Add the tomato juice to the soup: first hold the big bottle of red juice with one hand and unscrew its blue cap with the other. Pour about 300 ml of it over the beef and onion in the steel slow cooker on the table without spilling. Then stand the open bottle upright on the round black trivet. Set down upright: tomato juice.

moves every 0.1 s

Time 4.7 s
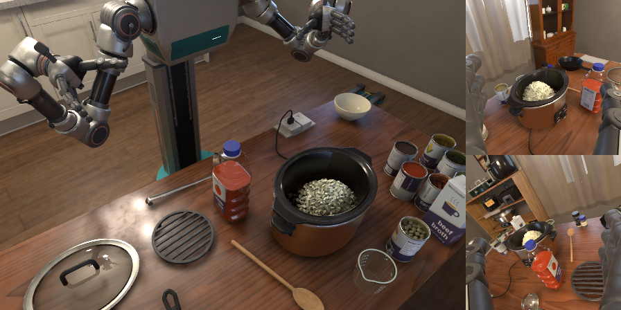C544 R427604414587507451452538421126t500425645i523574647m500574647r477574647e381679468 L572603492487507401402514513126t500576645i523426647m500426647r477426647e583663601

hold
B500499495
B500495481
B500491464
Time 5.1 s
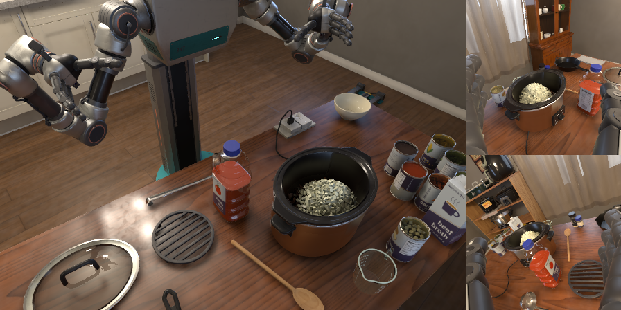C544 R421604415585507448449538423126t500425645i523574647m500574647r477574647e378679469 L568603487484507402402514517126t500576645i523426647m500426647r477426647e584663598

B500487449
B501484440
B502484438
B502486443
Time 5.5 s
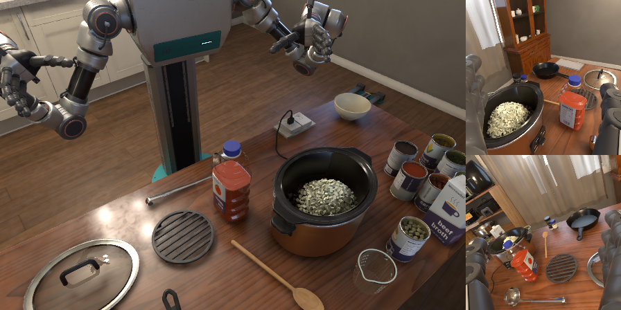C544 R388604417574507433436539433126t500425645i523574647m500574647r477574647e358679479 L546603462466507406407514535126t500576645i523426647m500426647r477426647e582663570

B502488452
B502492467
B501497484
hold
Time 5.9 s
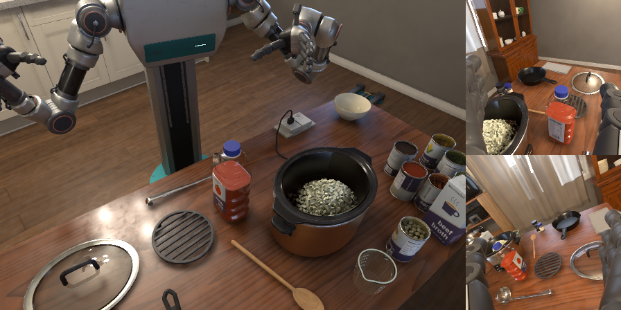C544 R374605421568507427431539439126t500425645i523574647m500574647r477574647e347679487 L535603452458507409410514542126t500576645i523426647m500426647r477426647e580663553

hold
hold
hold
hold
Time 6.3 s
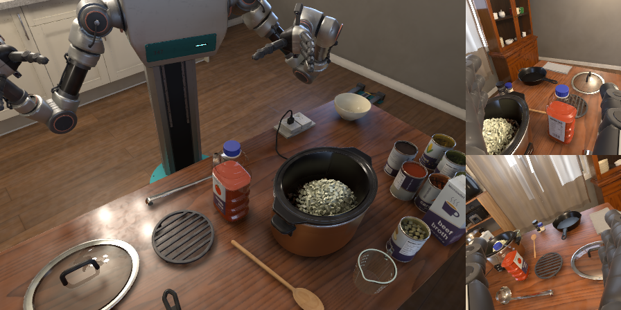C544 R375604421569507428431539439126t500425645i523574647m500574647r477574647e347679487 L536603452459507409410514542126t500576645i523426647m500426647r477426647e580663554

hold
hold
hold
R501500499
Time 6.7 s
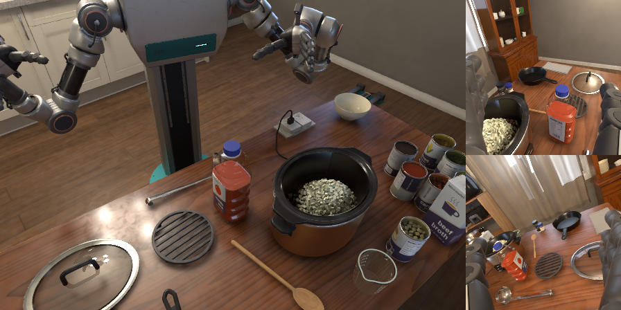C544 R375604421568507427431538439126t500425645i523574647m500574647r477574647e347679487 L536603452459507409410514542126t500576645i523426647m500426647r477426647e580663554

R505499498500498498500
R512497497499496494500e504503502
R520495495499495491500e505504504
R527493495500493488500e508505504
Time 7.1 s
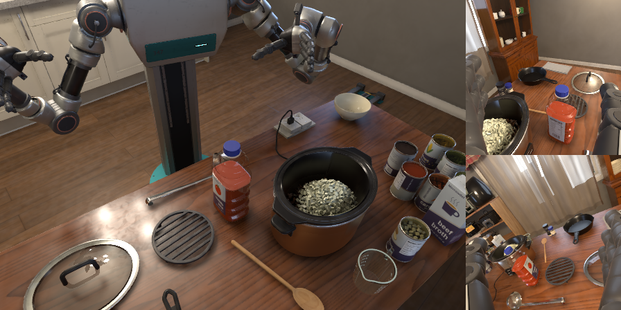C544 R382602420573500432439545434126t500425645i523574647m500574647r477574647e348680487 L536603452459507409410514542126t500576645i523426647m500426647r477426647e580663554

R532491494500491484500e511507504
R536490494501490480500e513509505
R539490494503489476500e515510507
R540489495505487473500e518511508
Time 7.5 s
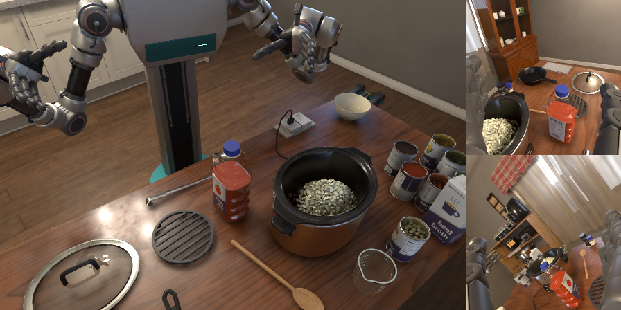C544 R399597417580477444468562429126t500425645i523574647m500574647r477574647e353683489 L536603452459507409410514542126t500576645i523426647m500426647r477426647e580663554

R540490496508487469500e521512509
R539492494512487466500e523513512
R538496492515487464500e524513513
R536502490519488463500e526513515
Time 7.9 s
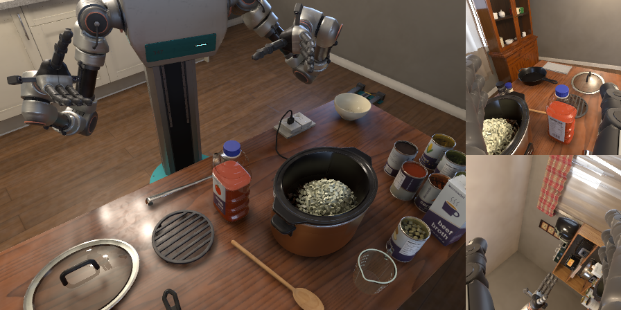C544 R415594414570448452518579442126t500425645i523574647m500574647r477574647e362688493 L536603452459507409410514542126t500576645i523426647m500426647r477426647e580663554

R535510488524488463500e526512516
R535519486528489463500e526511518
R538530486532490465500e526510519
R542540488535491469500
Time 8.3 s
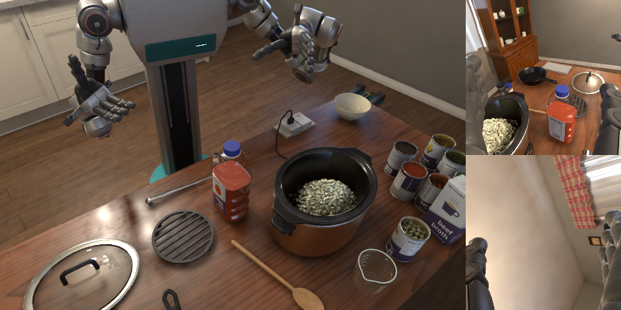C544 R431603408548440436568572484126t500425645i523574647m500574647r477574647e373693500 L536603452459507409410514542126t500576645i523426647m500426647r477426647e580663554

R546549493537491472500
R550555500538492476500
R553559509538492481500e514503516
R554560519538492485500e512502515
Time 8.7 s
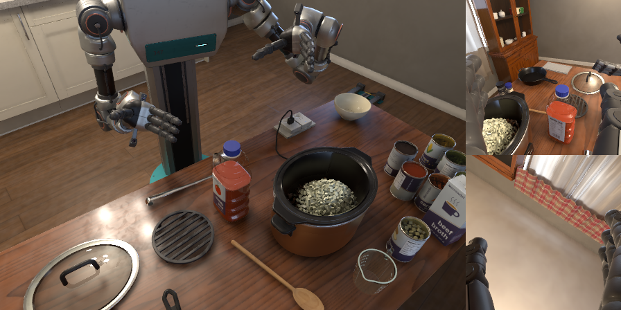C544 R453628409541468414587541527126t500425645i523574647m500574647r477574647e385695509 L536603452459507409410514542126t500576645i523426647m500426647r477426647e580663554

R553558528536493489500e513501513
R550554534532494493500e512501512
R545547537529494495500e512500510
R538540538525494497500e511500509
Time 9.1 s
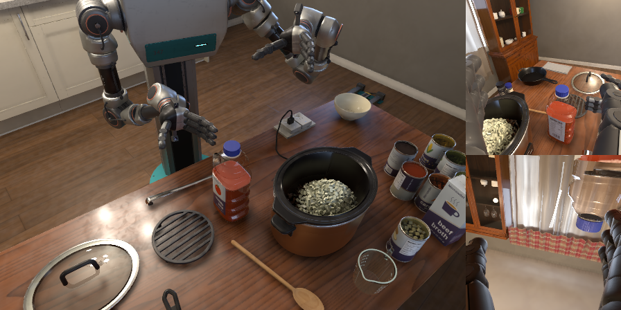C544 R474652425547505412587512547126t500425645i523574647m500574647r477574647e391696516 L536603452459507409410514542126t500576645i523426647m500426647r477426647e580663554

R531533536521494499500e509500507
R524525532517495501500e507500505
R517517525513496501500e506499504
R511511516508498501500e504500502
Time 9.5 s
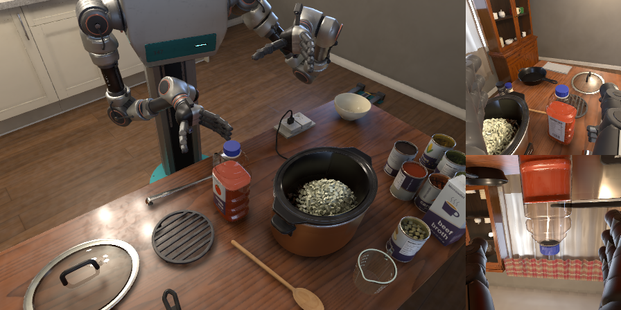C544 R484662438552524418584501554126t500425645i523574647m500574647r477574647e394696520 L536603452459507409410514542126t500576645i523426647m500426647r477426647e580663554

R505506507504499501500
hold
hold
hold
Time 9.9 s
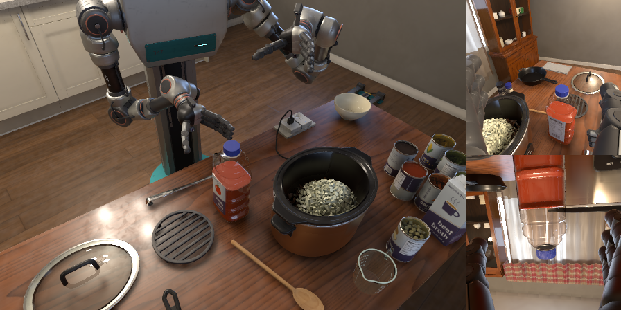C544 R485663439553526419584500555126t500425645i523574647m500574647r477574647e395696520 L536603452459507409410514542126t500576645i523426647m500426647r477426647e580663554

hold
R503502496502500501500t500505500i500495500m500495500r500495500
R506505491504500503500t500507502i500496501m500496501r500496501
R509510484508500505500t500501500i500499500m500499500r500499500
R513514479511500506500t500502501i500499500m500499500r500499500
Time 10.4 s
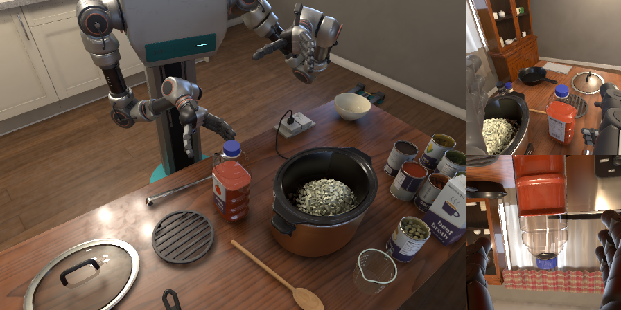C544 R487666435552534421584500555124t500429646i523570647m500570647r477570647e400695516 L536603452459507409410514542126t500576645i523426647m500426647r477426647e580663554

R516516475511500507500t500513503i500493502m500493502r500493502
R517517473511500507500t500501500i500501500m500501500r500501500
R516517474508500506500t500509502i500496501m500496501r500496501
R515516476505500503500t500494497i500502498m500502498r500502498
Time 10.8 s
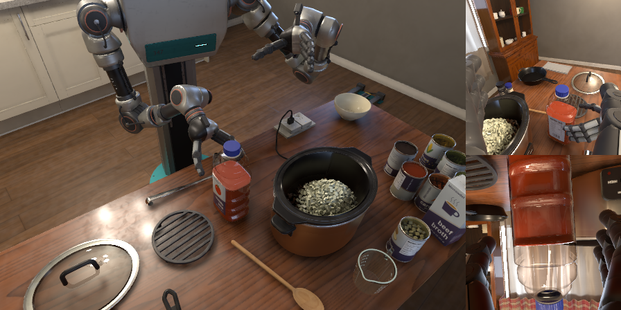C544 R495674423547550427584500555117t500434647i523568648m500568648r477568648e411693505 L536603452459507409410514542126t500576645i523426647m500426647r477426647e580663554

R514515478t500502500i500498500m500498500r500498500
R513514480t500494498i500502499m500502499r500502499
R510512484t500496498
R507509488
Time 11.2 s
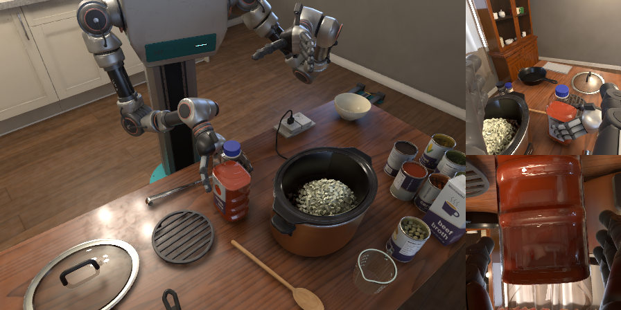C544 R500680414547551428584500555119t500432646i523568647m500568647r477568647e414691499 L536603452459507409410514542126t500576645i523426647m500426647r477426647e580663554

R504504494
hold
hold
hold
Rt500504500i500498499m500498499r500498499 L498501497502500498500t500497500i500503500m500503500r500503500
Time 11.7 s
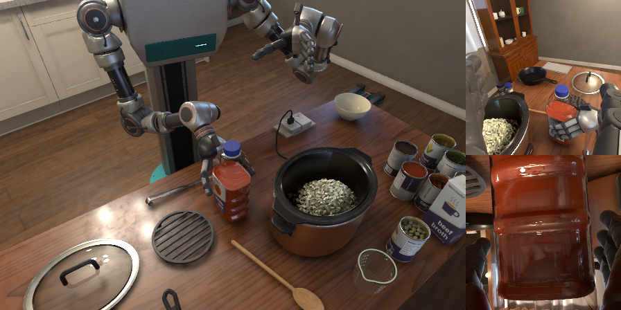C544 R501681413547551428584500555121t500429645i523568647m500568647r477568647e414691498 L536603452459507409410514542126t500576645i523426647m500426647r477426647e580663554

Rt500510500i500493499m500493499r500493499 L495502494503500495500t500491500i500509500m500509500r500509500
Rt500513500i500489500m500489500r500489500 L491503490505501491500t500488500i500512500m500512500r500512500
Ri500488500m500488500r500488500 L489503487507502488500t500489500i500511500m500511500r500511500
Rt500507500i500488500m500488500r500488500 L488504485509502486500t500492500i500511500m500511500r500511500
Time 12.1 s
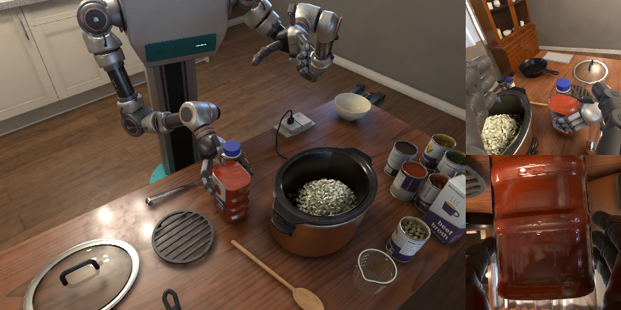C544 R501681413547551428584500555100t500441645i523558647m500558647r477558647e414691498 L532604448459519411413522545109t500565645i523438647m500438647r477438647e584657547

Rt500505500i500488500m500488500r500488500 L487505484510502485500t500493500i500511500m500511500r500511500
Rt500505500i500488500m500488500r500488500 L486504484510503486500t500494500i500511500m500511500r500511500
Rt500506500i500500501m500501500r500501500 L486504484509503486500t500494500i500510500m500510500r500510500
Rt500508500i500502500m500502500r500502500 L486504483509504485500t500493500i500504500m500504500r500504500
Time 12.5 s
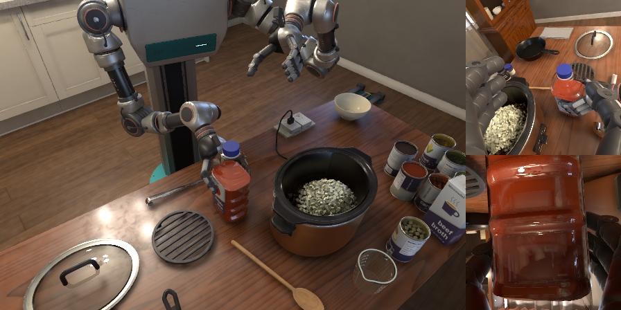C544 R501681413547551428584500555085t500445645i523548647m500548647r477548647e414691498 L526607441462540417421533552089t500558646i523451647m500451647r477451647e586645532

Rt500507501i500495500m500495500r500495500 L486504483510505486500t500492499i500503500m500503500r500503500
Rt500518500i500487499m500486500r500486500 L486504483510505486500t500495500i500500499m500500499r500500499
Rt500528498i500481499m500481499r500480499 L486505484510505486500t500495500i500505500m500505500r500505500
Ri500483499r500482499 L486505484510505487500t500500499i500501500m500501500r500501500
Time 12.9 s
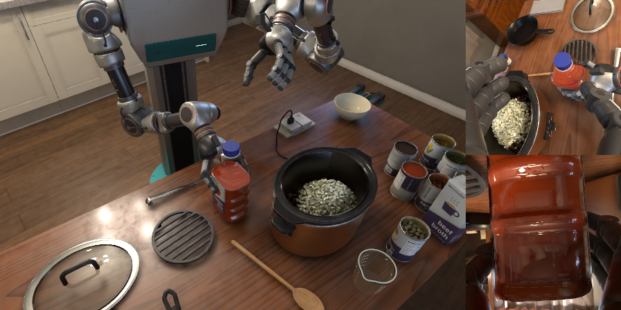C544 R501681413547551428584500555083t500448645i523548647m500548647r477548647e414691498 L520610434466559427434540563081t500552645i523453646m500453646r477453646e583633518

Rt500531496i500481498m500481498r500480498 L486505483510506488500t500498499i500501500m500501500r500501500e483478468
L486504482510507488500t500489500i500505500m500505500r500505500
L486505482510507488500t500498500i500499500m500499500r500499500
L486505483511507488500t500499500
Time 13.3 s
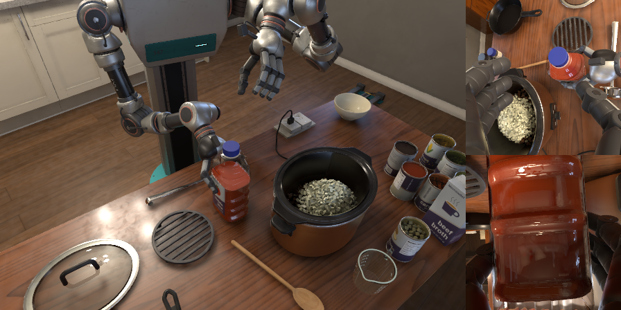C544 R501681413547551428584499555082t500448645i523547647m500548647r477548647e414691498 L514613426472576441449540576071t500546645i523457647m500457647r477457647e576623504

L486505483511507488500
L485505483510508489500
L485505483511508489500e477473478
L486506484511508490500e477469480
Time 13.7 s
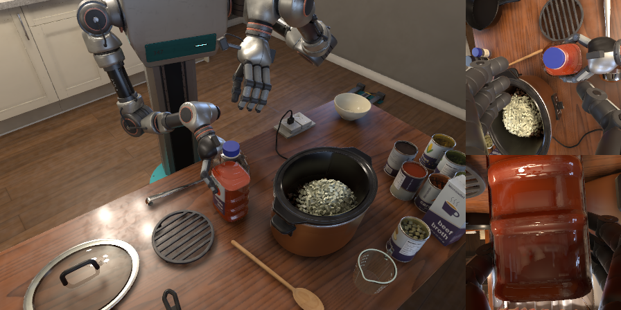C544 R501681413547551428584499555082t500448645i523547647m500548647r477548647e414691498 L508615419480589458465534588076t500548645i523454647m500454647r477454647e565611493

Re502500502 L486507484511509490500e477468483
Re502502501 L488510485511509491500e476472484
L490514488511509491500e474479485
R500500500500500501500 L493518492511509492500e476484487
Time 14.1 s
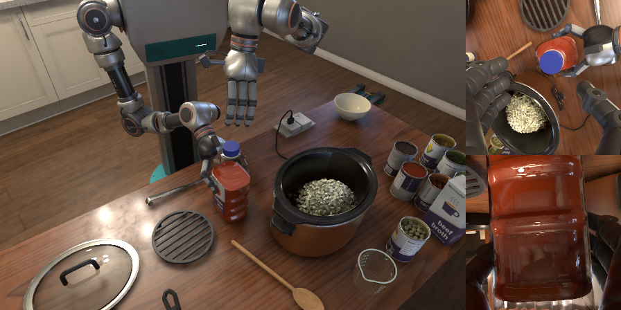C544 R501681413547551428584499555082t500448645i523547647m500548647r477548647e414691498 L503620413489597477482521596076t500548645i523454647m500454647r477454647e554599486

L496520496512509493500e479489491
L499520498511509493500e480489491
L500518498510508494500e481489492
L500513499508506496500e486494496
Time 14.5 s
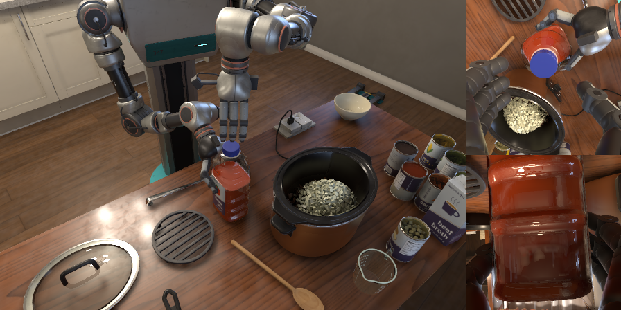C544 R501681413547551429584500555082t500448645i523547647m500548646r477548647e414691498 L502629412497600496497504600076t500548645i523454647m500454647r477454647e545594482

L500508500505504497500
L499504500
hold
hold
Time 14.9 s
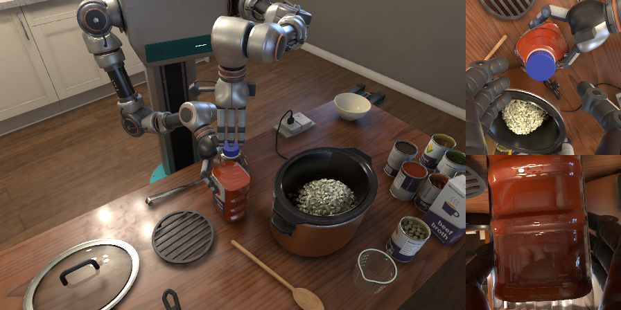C544 R501681413547551429584500555082t500448645i523547647m500548646r477548647e414691498 L502631412500600500501500600076t500548645i523454647m500454647r477454647e542594481

hold
L500504500500502500500t500495500i500505500m500505500r500505500
L500509499500505500500
L501513499500507500500i500505500m500505500r500505500
L501516499500509500500t500495500i500505500m500505500r500505500
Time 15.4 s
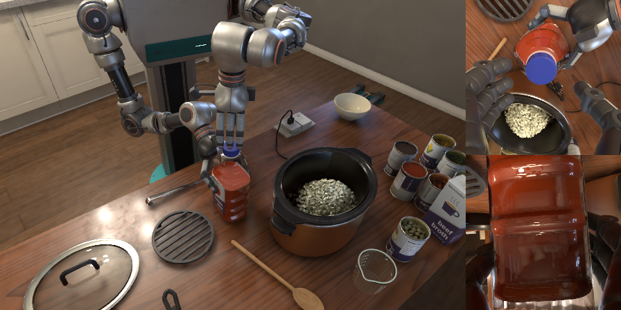C544 R501681413547551429583500555082t500448645i523547647m500548646r477548647e414691498 L502635412500600500507500600068t500544645i523458647m500458647r477458647e543596481

L500519499500508500500t500495500i500505500m500505500r500505500
L500520499500505500500i500505500m500505500r500505500
L500517499500503500500t500495500i500505500m500505500r500505500
L500513500t500495500i500505500m500505500r500505500
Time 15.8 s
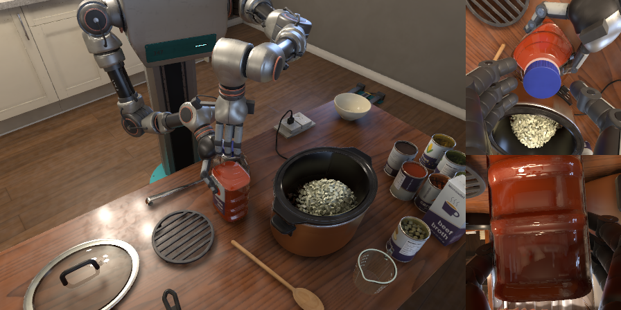C544 R501681413547551429583500555082t500448645i523547647m500548646r477548647e414691498 L502643411500600500516500599058t500539645i523464647m500464647r477464647e543600481

L500507500t500495500i500505500m500505500r500505500
Lt500495500i500505500m500505500r500505500
L500500500t500495500i500505500m500505500r500505500
Lt500495500i500505500m500505500r500505500
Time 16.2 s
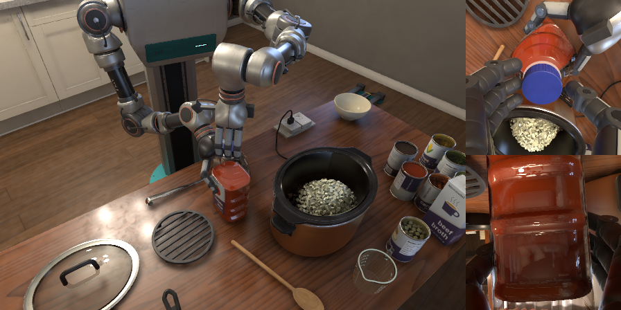C544 R501681413547551429583500555082t500448645i523547647m500548646r477548647e414691498 L502645411500600500516500599048t500534645i523469647m500469647r477469647e544601481

Lt500495500i500505500m500505500r500505500
Lt500495500i500505500m500500499r500505500
Lt500495500i500505500m500499500r500505500
Lt500495500i500505500r500505500
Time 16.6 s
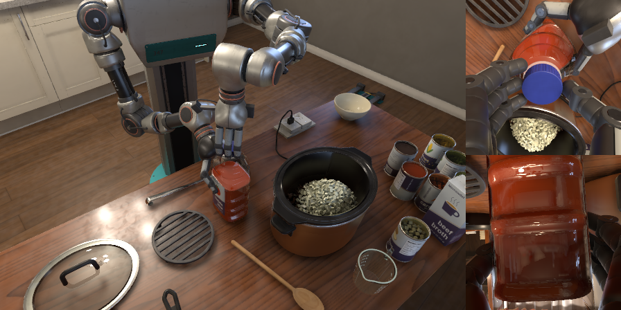C544 R501681413547551429584500555082t500448645i523547647m500548646r477548647e414691498 L502645411500600500516500599042t500529645i523475647m500469647r477475647e544601481

Lt500499500i500505500r500505500
Li500505500r500505500
Lt500501500i500505500r500505500
Li500505500r500505500
Li500501500r500505500
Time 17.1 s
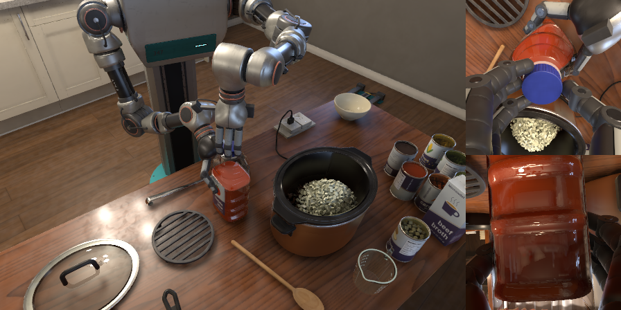C544 R501681413547551429584500555082t500448645i523547647m500548646r477548647e414691498 L502645411500600500516500599040t500528645i523482647m500470646r477482647e544601481

Lt500493498i500503499m500504499r500503499
Lt500481494i500508497m500509498r500507497
Lt500473490i500513495m500514497r500512495
Lt500479493i500510496m500510498r500510496
Lt500479492i500511496m500512497r500511496
L500499500500498500500t500475490i500513495m500515496r500513495
L500499500500492500500t500472489i500514495m500516496r500514495
L500499500500485500500
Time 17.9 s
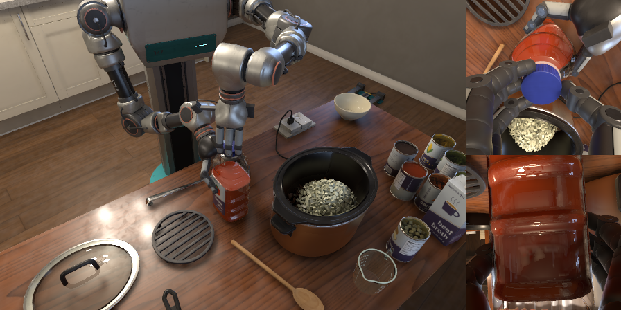C544 R501681413547551429583500555082t500448645i523547646m500547646r477548646e414691498 L502645411500600500511500599038t500526644i523483646m500470646r477483646e544601481

L500499500500476500500
L500499500500467500500
L500499500500458500500i500510496r500516494
L500499500500451500500i500506498m500517496r500519493
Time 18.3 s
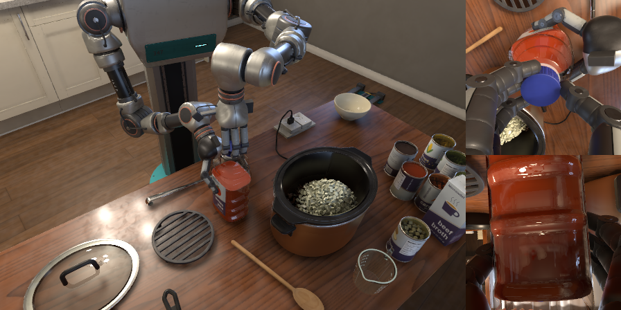C544 R501681413548552429583500557082t500448645i523547646m500547646r477548646e414691498 L502645411500600500467500594037t500525644i523488645m500470646r477480647e544601481

L500499500500448500500
L500499500500447501500
L499499500500448501500
L499499500500449500500e498505499
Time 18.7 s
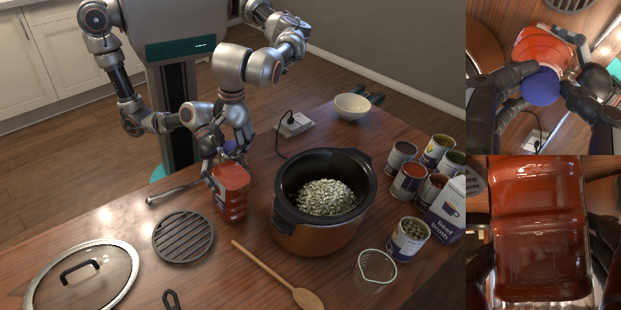C544 R501681413548551429583500556082t500448645i523547646m500548646r477548646e414691498 L502645411500600500410500543037t500525644i523487646m500470646r477481647e543602481

L499499500500449500500
L499499500500449500500
L500499500500450500500
L499499500500450500500
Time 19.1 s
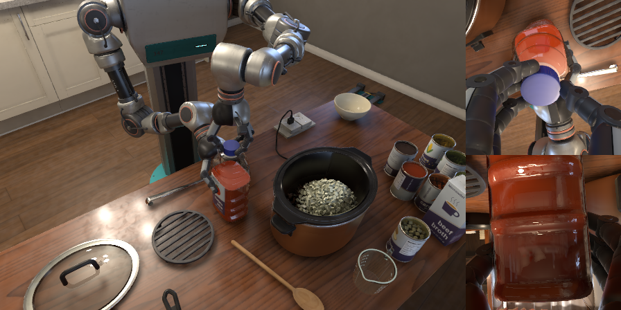C544 R501681413547551428583500555082t500448645i523547646m500548646r477548646e414692498 L502644411500600500405500468037t500525644i523486646m500470647r477481647e543603481

L499499500500450500500
L499499500500450500500
L499499500500450500500
L499499500500450500500
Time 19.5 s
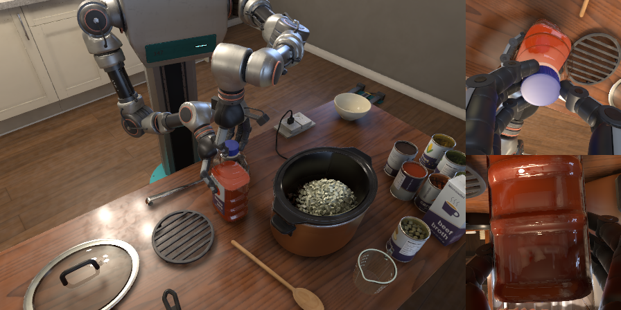C544 R501681413547551428583500555082t500448645i523547646m500547646r477548646e414692498 L502644410500600500454500411037t500525644i523486646m500470647r477481647e542603481

L499499500500450500500e498505500
L499499500500450500500
L499499500500450500500
L499499500499450500500
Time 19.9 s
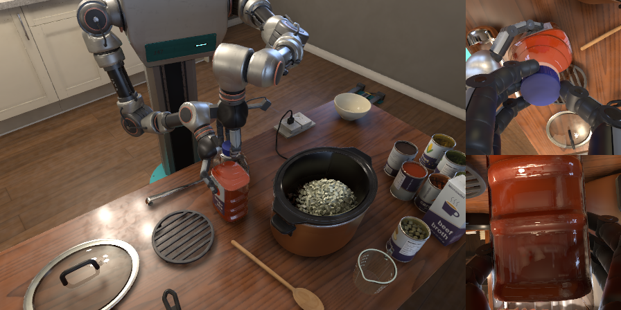C544 R501681413547551429584499555082t500448645i523547646m500547646r477548646e414691498 L502644410500600501529501404037t500525644i523486646m500470647r477481647e542605481

L499499500499450500500
L499499500500450500500
L499499500500450500500e501495500
L499499500500450500500
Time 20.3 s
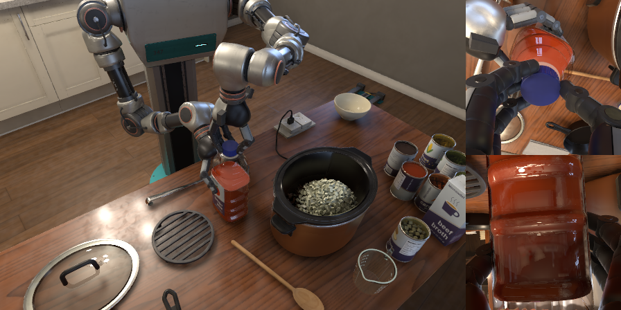C544 R501681413547551429584499555082t500448645i523547646m500547646r477547646e414691498 L502644410500600500587500451037t500525644i523486646m500470647r477481647e542605481

L500499500500450500500
L500499500500450500500
L499499500500450500500
L499499500500451500500e499497499
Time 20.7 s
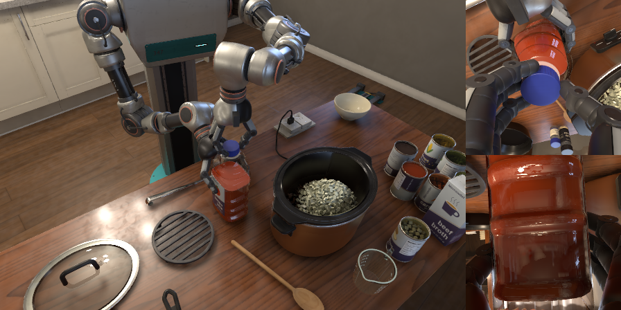C544 R501681413547552429584499555082t500448645i523547646m500547646r477547646e414691498 L502644411500600500597500526037t500525644i523486646m500470647r477481647e542605481

L500499500500458500500
L500498500500466500500
L500497500500475500500
L500497499500483500500
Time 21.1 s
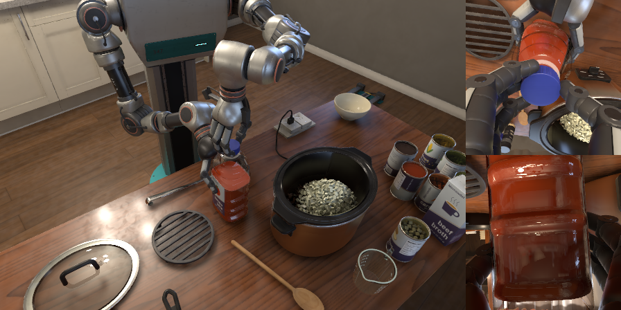C544 R501681413547551428584500555082t500448645i523547646m500547646r477548646e414691498 L502643411500600500570500572037t500525644i523486646m500470647r477481647e543605481

L500498499500492500500
hold
hold
L500491500
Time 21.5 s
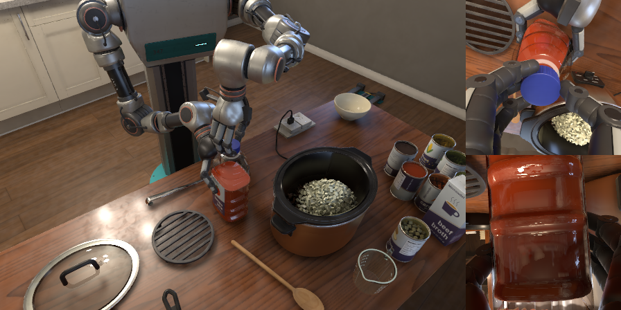C544 R501681413547551428584500555082t500448645i523547646m500547646r477548646e414691498 L502643411500600500564500577037t500525644i523486646m500470647r477481647e542605481

L502481501499500500500
L509474505
L518473512500500500500e518483507
L532485520500499500500e535485515
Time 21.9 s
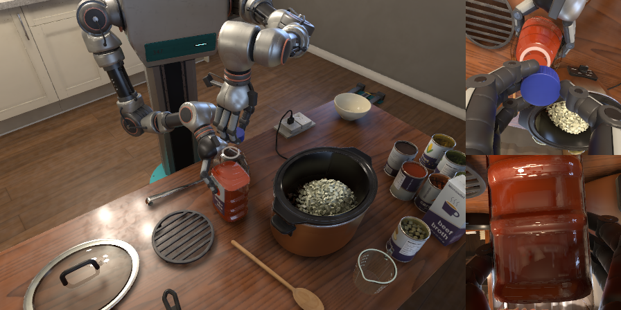C544 R501681413547551428584500555082t500448645i523547646m500547646r477548646e414691498 L506633413500600499564501577037t500525644i523486646m500470647r477481647e547599482

L542498526500498500500t500474489m500518495r500519492e547487523
L546505529501498500500e549487529
L546506530501498500500e546490532
L546506530501498501500
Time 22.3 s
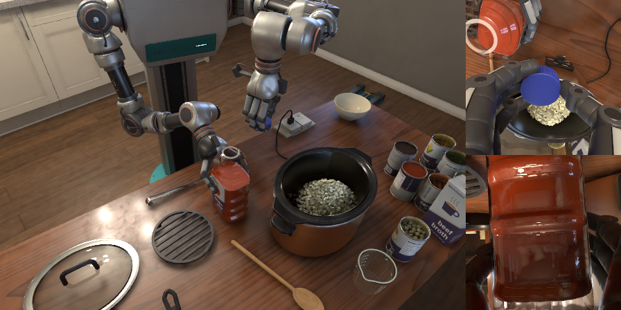C544 R501681413547551428584500555082t500448645i523547646m500547646r477547646e414691498 L525633425501600499561500579037t500525644i523486646m500470646r477481647e567594495

L546506529501498501500
L546506529
L546506530501498500500
L545506530
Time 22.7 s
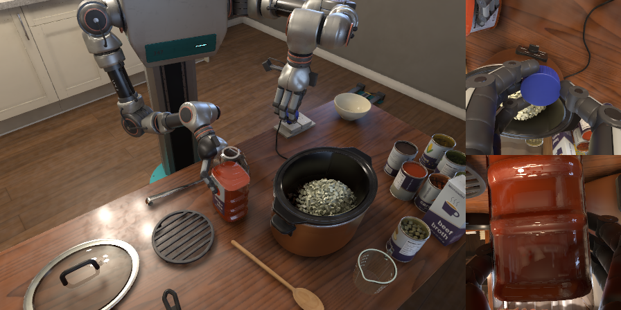C544 R501681413547551429584500555082t500448645i523547646m500547646r477547646e414691498 L546636438500600499559501581037t500525644i523486646m500470646r477481647e584597510

L545505529501498500500
L545505528501498500500
L545506529501498500500
L545506529501498500500
